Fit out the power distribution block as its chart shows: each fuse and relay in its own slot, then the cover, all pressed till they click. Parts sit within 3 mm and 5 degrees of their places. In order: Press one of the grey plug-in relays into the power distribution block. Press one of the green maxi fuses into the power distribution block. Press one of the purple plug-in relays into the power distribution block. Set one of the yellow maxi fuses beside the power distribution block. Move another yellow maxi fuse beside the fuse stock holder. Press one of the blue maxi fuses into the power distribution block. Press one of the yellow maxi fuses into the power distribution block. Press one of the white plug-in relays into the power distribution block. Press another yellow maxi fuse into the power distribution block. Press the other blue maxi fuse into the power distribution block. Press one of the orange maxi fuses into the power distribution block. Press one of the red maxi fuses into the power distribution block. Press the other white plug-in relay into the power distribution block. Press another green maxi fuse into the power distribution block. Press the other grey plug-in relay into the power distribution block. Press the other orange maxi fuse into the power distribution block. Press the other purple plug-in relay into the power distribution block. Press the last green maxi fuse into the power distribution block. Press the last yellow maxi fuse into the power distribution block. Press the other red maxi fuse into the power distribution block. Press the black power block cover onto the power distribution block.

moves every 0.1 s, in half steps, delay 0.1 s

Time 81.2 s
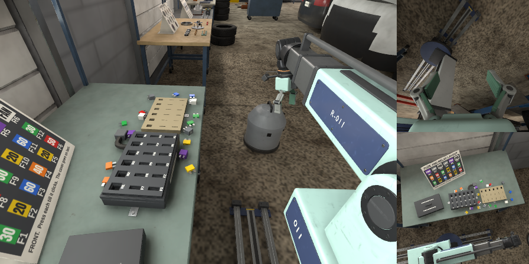C538 R582608422516597482574500567096e572552407

B499489544
B498487550
B498485556
B498484562
B497483567
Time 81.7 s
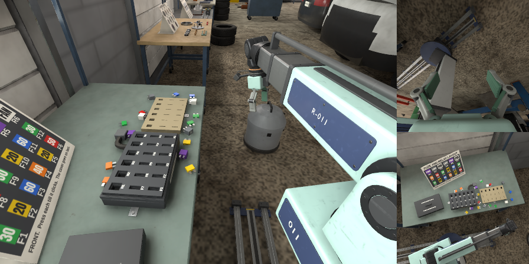C538 R553608426520597486559500580096e546552410

B495482572
B493481575
B492481578
B492480580
B490480582
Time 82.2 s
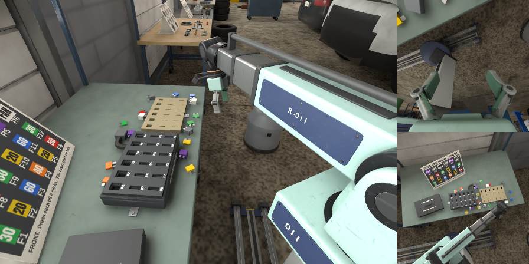C538 R514608423523597492534500594096e511552406

B488482583
B488483583
B487484582
B486485581
B486486579
